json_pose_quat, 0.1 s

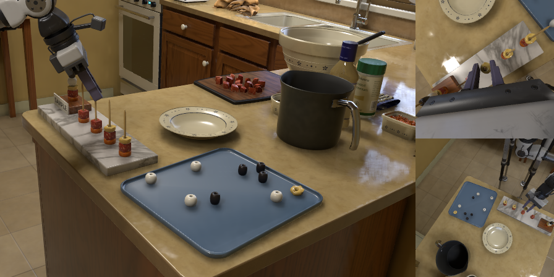R 674 147 115, 41 -23 -88, -48 -87 0, 24. Camera 142 -720 466, 66 63 -41, 71 -70 7
{"arm": {"position": [0.674, 0.147, 0.115], "rotation": [0.063, 0.939, -0.242, 0.236], "gripper": 0.024}}

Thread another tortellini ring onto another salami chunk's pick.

{"arm": {"position": [0.674, 0.148, 0.088], "rotation": [0.063, 0.939, -0.242, 0.235], "gripper": 0.021}}
